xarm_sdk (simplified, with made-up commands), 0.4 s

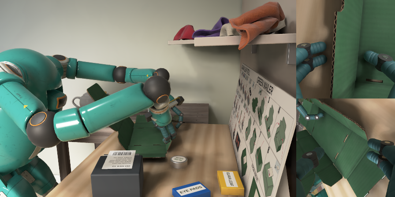R 592 -229 911, 3 73 -69, 51 -60 -61, 70, tips 0 -44 144, 12 43 145, -12 43 145. L 626 16 827, 11 -36 -93, -99 -4 -10, 58, tips 0 37 136, 12 -37 139, -12 -37 138. Base. Camera 595 -1070 1192, -5 98 -21, 100 4 -4
right.set_servo_cartesian([592.0, -229.3, 911.3, -138.3, -22.8, 21.2])
right.set_gripper_position(472)
right.move_thumb(0.0, -44.0, 144.0)
right.move_index(11.5, 43.0, 145.4)
right.move_middle(-11.5, 43.3, 145.3)
left.set_servo_cartesian([625.6, 15.5, 827.3, -173.7, -21.1, -90.0])
left.set_gripper_position(388)
left.move_thumb(0.0, 37.4, 135.9)
left.move_index(11.5, -37.2, 138.6)
left.move_middle(-11.5, -37.4, 138.3)
base.move(0.0, 0.0, 0.0)

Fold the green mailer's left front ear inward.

right.set_servo_cartesian([611.7, -224.7, 914.2, -136.1, -13.1, 12.7])
right.set_gripper_position(475)
right.move_thumb(0.0, -44.1, 144.0)
right.move_index(11.5, 43.5, 145.4)
right.move_middle(-11.5, 43.4, 145.4)
left.set_servo_cartesian([625.5, 16.3, 818.1, -173.2, -20.8, -90.1])
left.set_gripper_position(428)
left.move_thumb(0.0, 43.1, 138.2)
left.move_index(11.5, -37.3, 138.8)
left.move_middle(-11.5, -37.1, 138.6)
base.move(0.1, -0.2, 0.0)
